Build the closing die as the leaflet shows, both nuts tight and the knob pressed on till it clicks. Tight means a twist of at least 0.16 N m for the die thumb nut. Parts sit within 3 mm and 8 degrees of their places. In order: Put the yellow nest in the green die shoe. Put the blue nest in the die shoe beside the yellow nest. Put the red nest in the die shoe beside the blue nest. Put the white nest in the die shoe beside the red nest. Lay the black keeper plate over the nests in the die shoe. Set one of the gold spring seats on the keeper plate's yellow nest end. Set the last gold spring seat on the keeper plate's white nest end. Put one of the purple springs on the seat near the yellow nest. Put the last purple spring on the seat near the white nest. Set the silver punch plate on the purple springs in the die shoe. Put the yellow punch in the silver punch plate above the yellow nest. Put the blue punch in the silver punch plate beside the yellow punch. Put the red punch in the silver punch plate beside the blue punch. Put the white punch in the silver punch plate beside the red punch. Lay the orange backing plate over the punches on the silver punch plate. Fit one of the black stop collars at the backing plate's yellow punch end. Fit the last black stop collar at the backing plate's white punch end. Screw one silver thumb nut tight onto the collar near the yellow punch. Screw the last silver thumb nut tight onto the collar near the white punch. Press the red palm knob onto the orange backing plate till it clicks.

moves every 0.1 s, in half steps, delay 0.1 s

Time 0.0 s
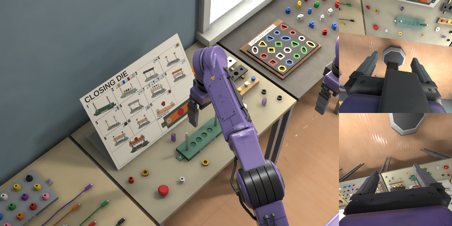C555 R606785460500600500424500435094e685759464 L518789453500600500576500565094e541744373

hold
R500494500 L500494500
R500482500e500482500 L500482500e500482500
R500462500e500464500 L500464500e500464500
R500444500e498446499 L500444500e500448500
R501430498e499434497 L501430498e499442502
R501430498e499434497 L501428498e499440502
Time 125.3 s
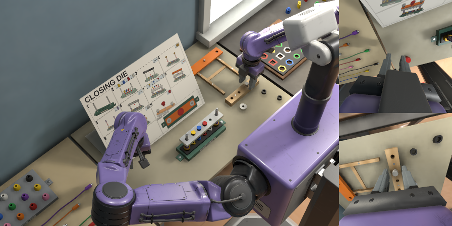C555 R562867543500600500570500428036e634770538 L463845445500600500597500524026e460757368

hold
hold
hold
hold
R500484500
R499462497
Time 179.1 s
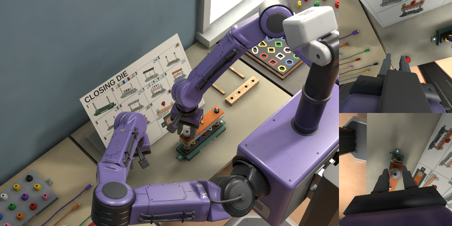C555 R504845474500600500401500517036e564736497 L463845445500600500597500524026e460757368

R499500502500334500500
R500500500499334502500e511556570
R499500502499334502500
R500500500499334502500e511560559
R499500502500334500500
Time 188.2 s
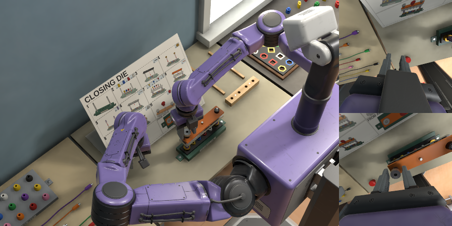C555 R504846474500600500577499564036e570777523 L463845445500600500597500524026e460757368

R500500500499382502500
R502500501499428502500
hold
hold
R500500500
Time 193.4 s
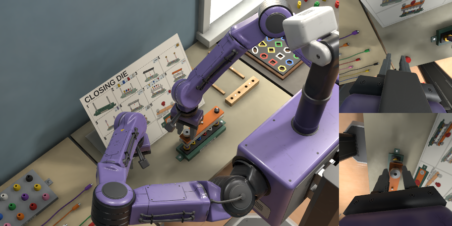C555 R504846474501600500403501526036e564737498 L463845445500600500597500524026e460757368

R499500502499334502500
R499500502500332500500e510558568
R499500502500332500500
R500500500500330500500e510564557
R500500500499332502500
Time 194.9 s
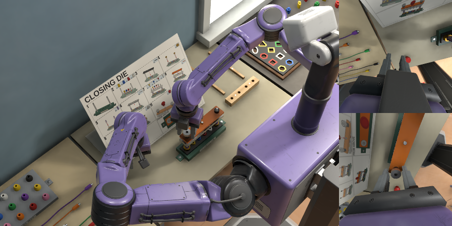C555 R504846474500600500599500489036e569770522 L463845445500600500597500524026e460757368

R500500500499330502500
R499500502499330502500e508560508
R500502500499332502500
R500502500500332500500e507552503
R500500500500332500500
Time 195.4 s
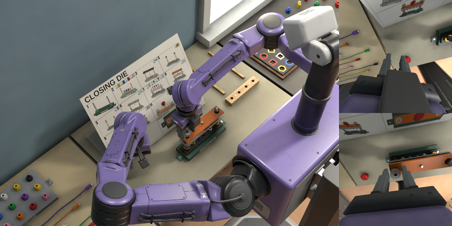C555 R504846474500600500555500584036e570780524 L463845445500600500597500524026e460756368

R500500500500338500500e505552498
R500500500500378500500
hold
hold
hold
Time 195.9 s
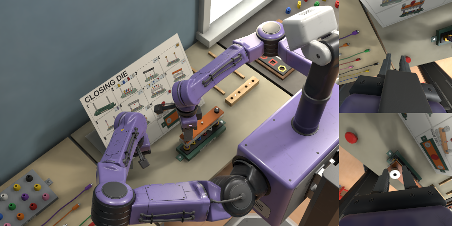C555 R504846474500600500474500597036e571787523 L463845445500600500597500524026e460757368

hold
hold
R502500501500500500464
hold
hold
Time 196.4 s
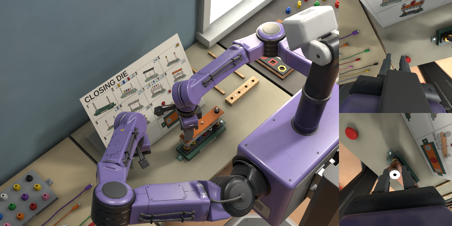C555 R504846473500600500472500596025e571787523 L463845445500600500597500524026e460757368

hold
R500498504500508500500
R500500504500548500500
R500500504502596501500e498470504
R501500503502636501500
R501500503500656500500e494458499
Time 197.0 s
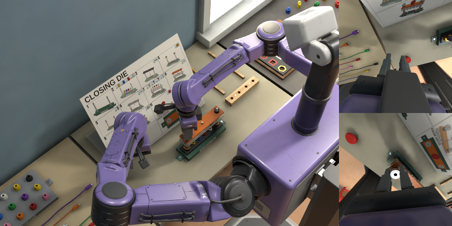C555 R504846473500600500497500600025e571784524 L463845445500600500597500524026e460757368

R501500503500664500500
R501500503501668498500e493452497
R501500503501668498500
R499500502501670498500e492450492
R499500502501668498500
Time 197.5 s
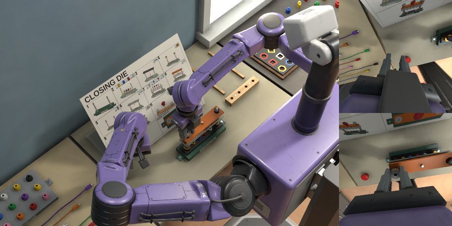C555 R504846473500600499586500552025e570774523 L463845445500600500597500524026e460756368

R499500502501668498500e494446489
R499500502501668498500
R499500502501668498500e491442481
R499500502501668498500e490444478
R499500502501670498500
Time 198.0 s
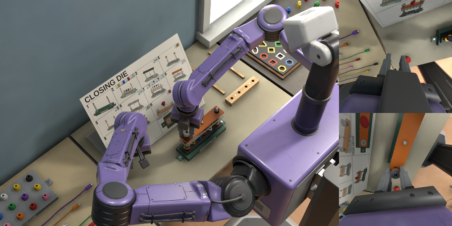C555 R504846473500600500586500448025e568764520 L463845445500600500597500524026e460757368

R499500502501670498500e489444471
R499500502500670500500
R499500502500668500500e491442466
R499500502500668500500
R499500502500668500500e491442457
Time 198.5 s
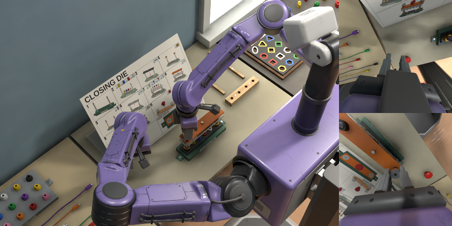C555 R504846473500600500494500400025e566753514 L463845445500600500597500524026e460757368

R498500504500668500500
R498500504500668500500e490444448
R498500504500670500500
R498500504500670500500e491446437
R499500502501664498500
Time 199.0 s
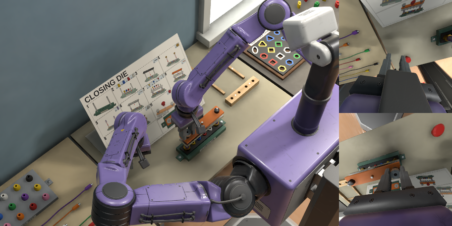C555 R504846474500600500409500458026e565742504 L463845445500600500597500524026e460757368

R500498500500622500500
hold
hold
R499498502500512500500
hold
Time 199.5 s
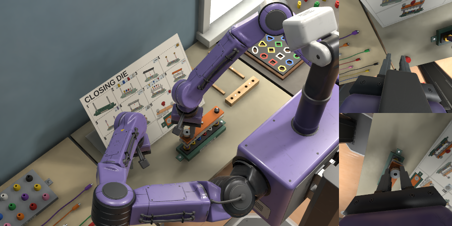C555 R504846474500600500402500520025e564737498 L463845445500600500597500524026e460757368

hold
R499498502500502500511
hold
hold
hold
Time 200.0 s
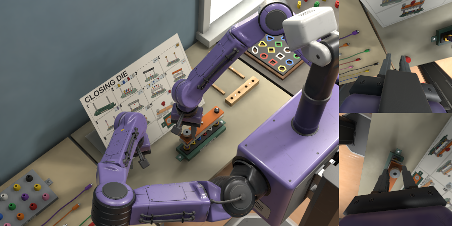C555 R504846474500600500402500521036e564737498 L463845445500600500597500524026e460757368

R500498500
R502486501500498500500e507496510
R502472505500494500500e515492515
R505464513497474501500
R508464526496450500500
R515470546494420499500
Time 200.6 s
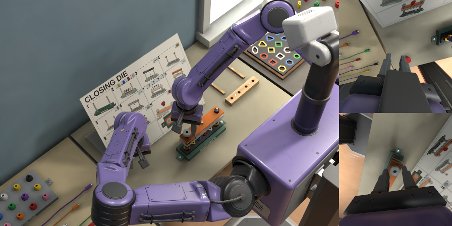C555 R504842475500600499401500516036e567736501 L463845445500600500597500524026e460757368

R521478566492398499500e547534593
R526486581494382499500e552546599
R529494589496372498500e554554596
R528500586500366500500e552554582
R526504581504364502500e550552570
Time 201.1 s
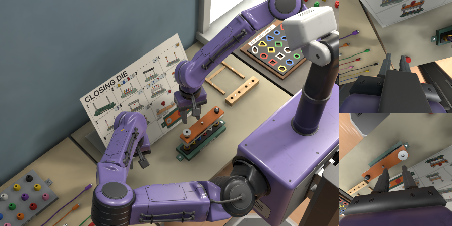C555 R508839487502600496414500449036e576744518 L463845445500600500597500524026e460757368

R525506577503364503500e551552564
R525508577504364506500e554552561
R525508578502364505500e558556558
R526510581502362505500e562556553
R528512585501362503500e561554546
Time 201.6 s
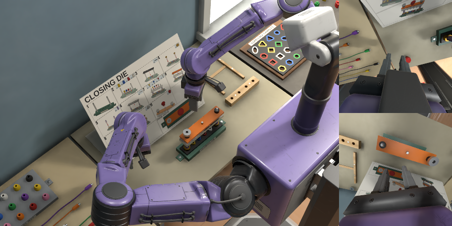C555 R513840502501600499485499401036e586754530 L463845445500600500597500524026e460757368

R530512585502362501500e558554541
R532512591503364497500e555552535
R535514594505364493500e549548528
R537514599511364490500e547542523
R536516603518362488500e542538518
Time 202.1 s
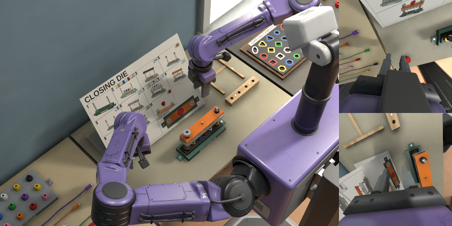C555 R519842519502600502568500426036e597764537 L463845445500600500597500524026e460757368

R534516602527362488500e543536517
R531514603534362491500e552534516
R529514602545364496500e573530517
R525512607550366505500e596534516
R517514615555372513500e613542512
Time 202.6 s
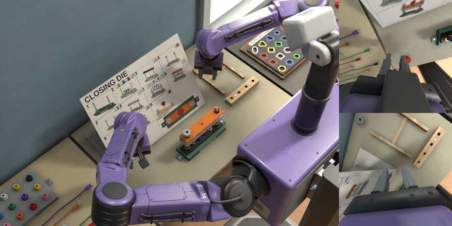C555 R525845538497597522600501507036e608770540 L463845445500600500597500524026e460757368

R508518626552384521500
R491526636543406521500
R473536646533430519500
R448550643520458513500e485540500
R428562634
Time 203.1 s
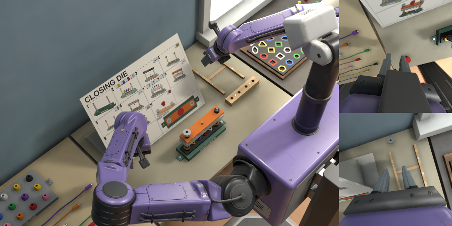C555 R524850562466587537574500567036e622777541 L463845445500600500597500524026e460756368

R412570610
R407572584
R418562552
R436546527501500503500
R460528511
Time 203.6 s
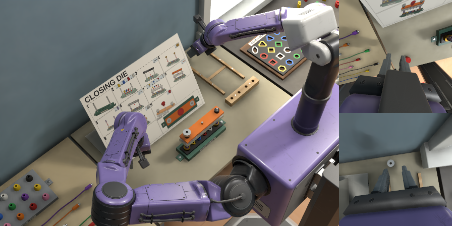C555 R509863581463585538570499571036e604785539 L463845445500600500597500524026e460757368

hold
hold
hold
hold
R498500499
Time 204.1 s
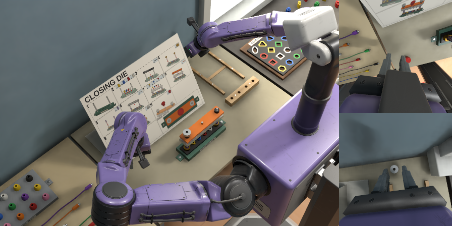C555 R505865582462584538570500571036e601786538 L463845445500600500597500524026e460757368

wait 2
R492510503
R484520506e480520491
R478534510
R477540512
R483536510
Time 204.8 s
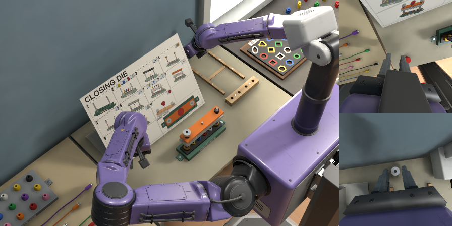C555 R503869583462584538570500571036e597789536 L463845445500600500597500524026e460757368

R488526508
hold
hold
hold
R501500503500500500464
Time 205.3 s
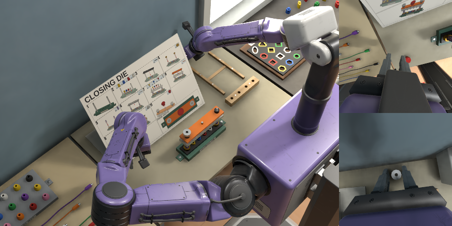C555 R501872584462584538570500571036e594792535 L463845445500600500597500524026e460757368

hold
R500500500
R500500500
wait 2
R504488495
R508474491
R517456486
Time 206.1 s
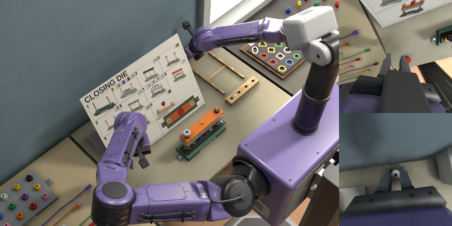C555 R502871584462584538570500571026e595791536 L463845445500600500597500524026e460757368

R528444482e550468520
R552432477
R578426467
R597418442
R607420411e637454512
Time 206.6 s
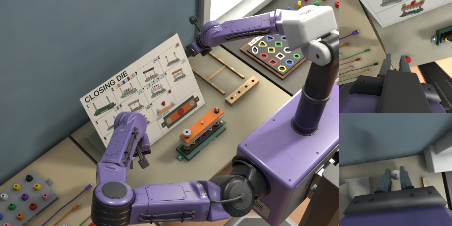C555 R512859579462584538570500571026e609782540 L463845445500600500597500524026e460757368

R598432375500496500500e630464502
R583452346500490500500e609478495
R561484330500476500500e585496491
R545518323498462499500
R531548326498446499500
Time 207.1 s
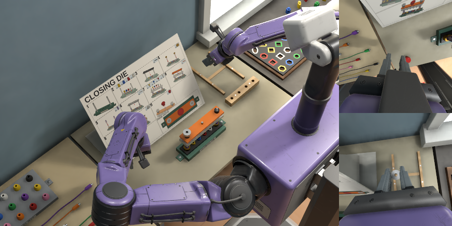C555 R527851552458584535563499577026e629779540 L463845445500600500597500524026e460757368

R522570331498436499500
R517584348498434499500
R513588370498440499500
R510580408497458501500
R505566443499474502500e490534498
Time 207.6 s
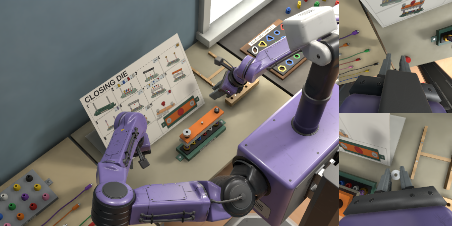C555 R530866525449584516530500595026e631784539 L463845445500600500597500524026e460757368

R503548473
R500534489
R502520496
R501510498500500500521
R500504500
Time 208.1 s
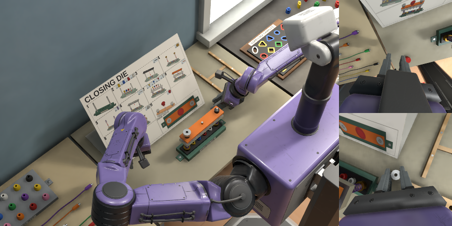C555 R530873521447584513525500597040e629787539 L463845445500600500597500524026e460757368

hold
hold
R500498500
R500482500
R500466500
R500452500
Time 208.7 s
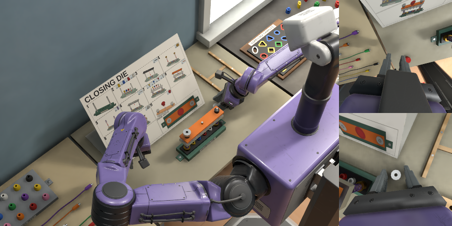C555 R530871522447584514525500597047e630787539 L463845445500600500597500524026e460757368

R500448500
R500460500
hold
R500490500
hold
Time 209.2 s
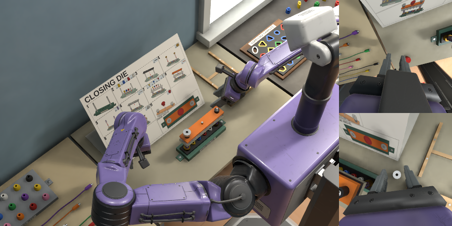C555 R530864521447584514525500597047e631783539 L463845445500600500597500524026e460757368

hold
hold
R500496500498496490500
R501494498495492481500
R503492499493484462500e452468510
R503490497489478445500e427460512
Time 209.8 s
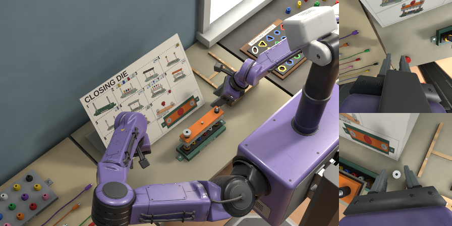C555 R530863522454588511522500598047e629781540 L463845445500600500597500524026e460757368

R506490496490476439500
R507490494491476441500
R507494494494478445500
R508498497494480449500
R507506499495484461500
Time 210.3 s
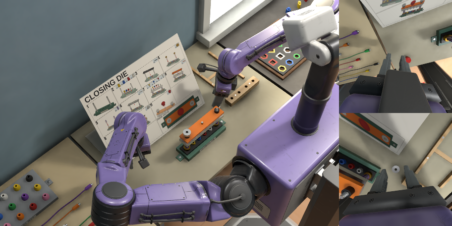C555 R532862521488599502507499600047e612774540 L463845445500600500597500524026e460757368

R505514498497490472500
R503514499
hold
hold
R500502500
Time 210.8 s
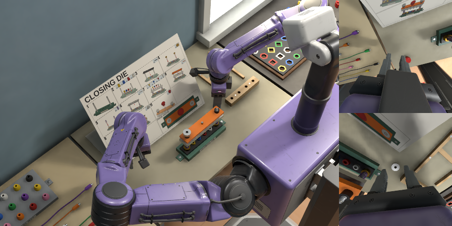C555 R532864521500600500502500600047e606774540 L463845445500600500597500524026e460757368

hold
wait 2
R500516500
R501530498
R503548499
R501556498e490534498
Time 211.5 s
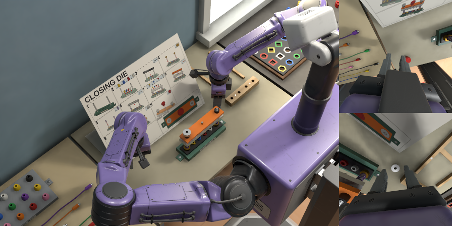C555 R532868521500600500502500600047e605775540 L463845445500600500597500524026e460757368

R502548501
R500536500
hold
hold
hold
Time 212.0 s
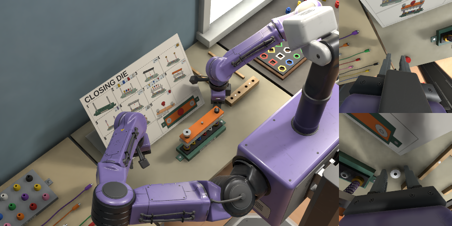C555 R532874521500600500503500600047e604779539 L463845445500600500597500524026e460757368

R500500500500498500460
R500500500500500500460
R500500500500500500460
R500500500500500500490
R500500500500500500490
R500500500500500500490
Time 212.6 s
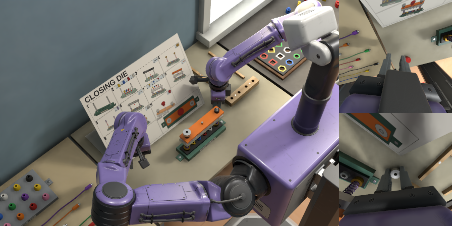C555 R532874521500600500502500600025e604779539 L463845445500600500597500524026e460757368

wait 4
R500484500
R500464500
R501426498
R502392496500498500500e527444503
R502364486500486500500e528438501
R502354470500472500500e525434498
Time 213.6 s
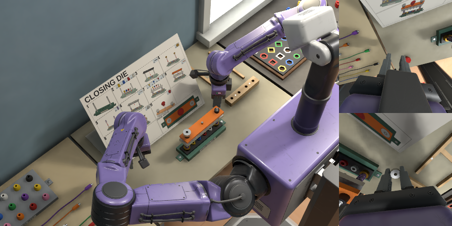C555 R532861521499600500501500600025e607772540 L463845445500600500597500524026e460757368

R502364442501452498500e513438495
R500388415501436498500e492450492
R494418395501430498500
R489446390499434497500
R488480412498450499500
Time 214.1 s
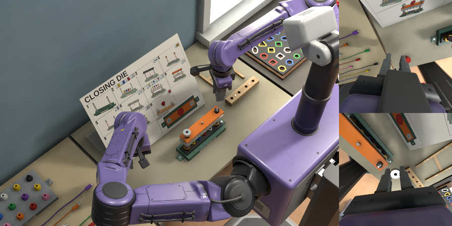C555 R532841506500600501465499594025e606763538 L463845445500600500597500524026e460757368

R491506441498466499500
R496514470
hold
R500506496
hold
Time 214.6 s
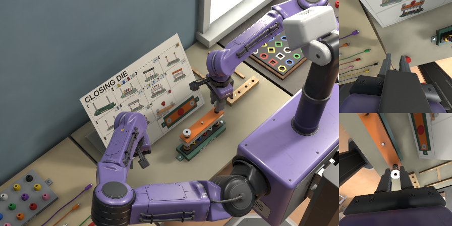C555 R530842499500600500452500588025e601763538 L463845445500600500597500524026e460757368

hold
R500500500
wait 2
R498502499
R497506501
R497510501
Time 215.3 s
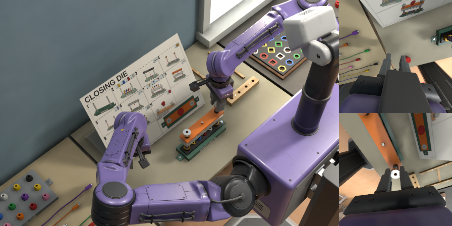C555 R530842499500600500452500588025e601764538 L463845445500600500597500524026e460757368

R497512501
R500514500
R500514500
hold
R500506500
